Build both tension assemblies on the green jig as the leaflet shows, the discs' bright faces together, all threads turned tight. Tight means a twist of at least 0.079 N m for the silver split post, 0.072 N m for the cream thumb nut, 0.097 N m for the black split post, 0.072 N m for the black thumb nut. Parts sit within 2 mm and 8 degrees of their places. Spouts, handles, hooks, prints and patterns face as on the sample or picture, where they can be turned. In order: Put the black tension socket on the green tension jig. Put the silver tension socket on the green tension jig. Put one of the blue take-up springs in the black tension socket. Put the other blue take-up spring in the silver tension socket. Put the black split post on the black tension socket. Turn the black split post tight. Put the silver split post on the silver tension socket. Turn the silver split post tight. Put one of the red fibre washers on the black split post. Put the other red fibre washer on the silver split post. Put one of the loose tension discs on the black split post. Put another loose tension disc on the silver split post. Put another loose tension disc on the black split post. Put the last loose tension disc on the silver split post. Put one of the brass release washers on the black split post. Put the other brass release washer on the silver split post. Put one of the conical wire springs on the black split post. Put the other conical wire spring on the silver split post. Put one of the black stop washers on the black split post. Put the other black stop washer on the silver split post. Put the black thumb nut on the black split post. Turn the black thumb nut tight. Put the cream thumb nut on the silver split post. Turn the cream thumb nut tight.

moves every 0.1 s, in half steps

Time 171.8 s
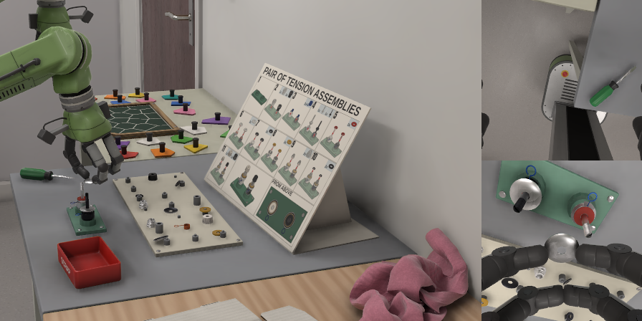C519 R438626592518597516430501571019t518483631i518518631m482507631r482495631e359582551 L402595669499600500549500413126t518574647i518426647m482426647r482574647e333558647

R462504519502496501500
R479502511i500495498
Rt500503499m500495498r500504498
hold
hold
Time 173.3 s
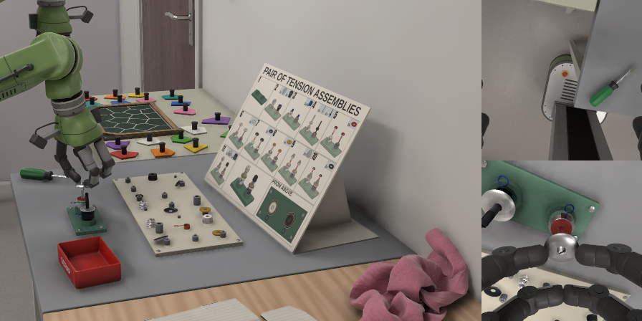C519 R434629594517597517429500571019t518483631i518518631m482507631r482495631e356583549 L402595669500600500549500413126t518574647i518426647m482426647r482574647e333558647

R498510499
R498514499
R498518499
R498520499
R498520499
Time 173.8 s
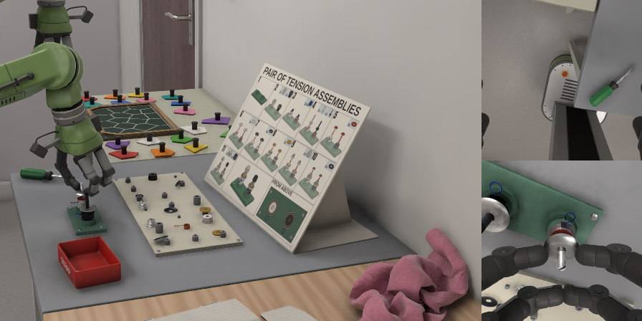C519 R434633594517597517429500571019t518483632i518518631m482507631r482495631e355583549 L402595669500600500549500413126t518574647i518426647m482426647r482574647e333558647

R498516499
R498510499
R500506500
hold
hold
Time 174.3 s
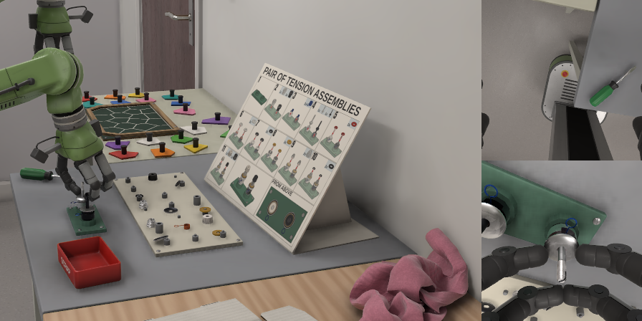C519 R434635594517597517429500571019t518483631i518518631m482507631r482495631e355583549 L402595668500600500549500413126t518574647i518426647m482426647r482574647e333558647

hold
hold
Ri500497499m500497498r500503498
Rt500501500i500499500m500499500r500501500
Rt500499500i500501500m500501500r500499500
Rt500498500i500501500m500501500r500499500
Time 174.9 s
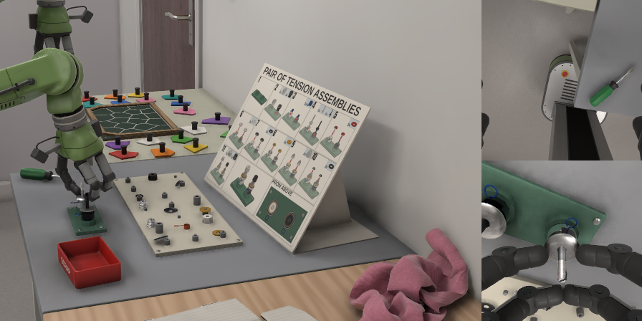C519 R434635594517597517429500571019t518483631i518518631m482508632r482494632e355583549 L402595668500600500549500413126t518574647i518426647m482426647r482574647e333558647

Rt500497500i500502500m500502500r500498500
Rt500497500i500503500m500503499r500498499
R498500499t500495500i500506500m500507500r500493500
Rt500494500i500507500m500513499r500485499
Rt500498500i500504500
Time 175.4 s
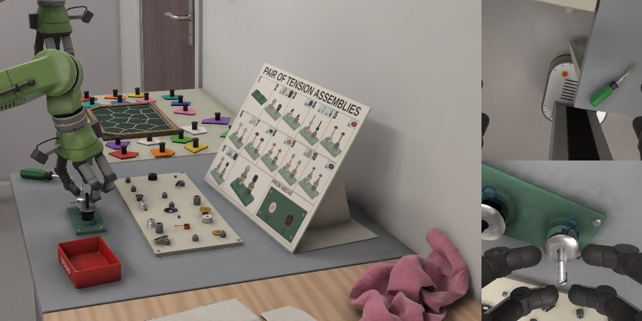C519 R434636594517597517429500571029t518478631i518523631m482512631r482489631e355583549 L402595669499600500549500413126t518574647i518426647m482426647r482574647e333558647

Ri500501500
Rt500502500i500497500
Rr500499500
R498498499
R498492499
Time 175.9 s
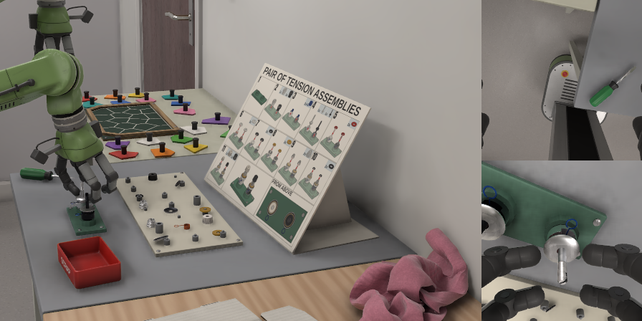C519 R434636594517597517429500571030t518477631i518523631m482522631r482478631e355583549 L402595669500600500549500413126t518574647i518426647m482426647r482574647e333558647

R498484499
R497474501
R500468500
R509472501500498500500
R522482502
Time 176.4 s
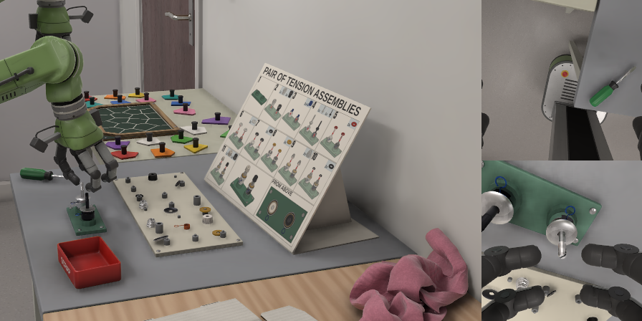C519 R435630594517597517429500570029t518478631i518523631m482522631r482478631e356583550 L402595669500600500549500413126t518574647i518426647m482426647r482574647e333558647

R543490503500498500500
R562496505500496500500
R583504506500494500500
R596510507500494500500
R602518509500494500500
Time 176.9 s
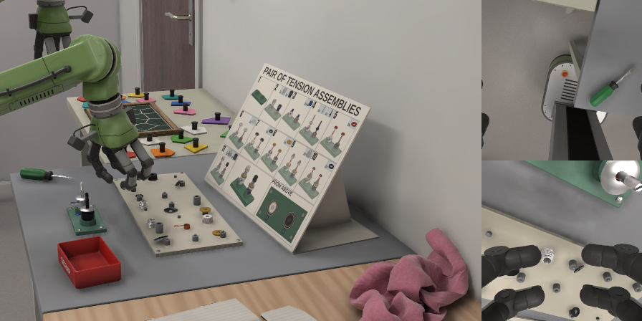C519 R453630595516597518426500567029t518478631i518523631m482522631r482478631e372583556 L402595669500600500549500413126t518574647i518426647m482426647r482574647e333558647

R600528510500494500500
R586536506498494499500
R568536504499496497500
R545526504
R525516501501498498500
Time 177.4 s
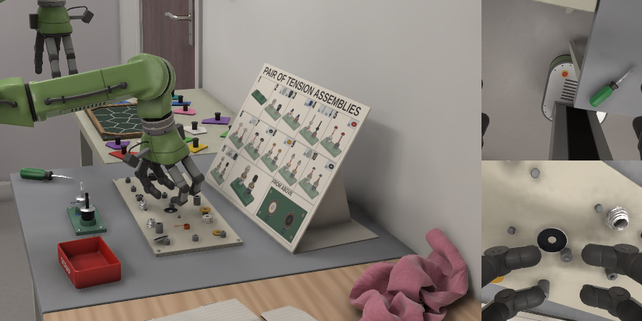C519 R474638597515597518423499564029t518478631i518523631m482522631r482478631e391579562 L402595669499600500549500413126t518574647i518426647m482426647r482574647e333558647

R510506499
hold
hold
R497500501
hold
R498500499
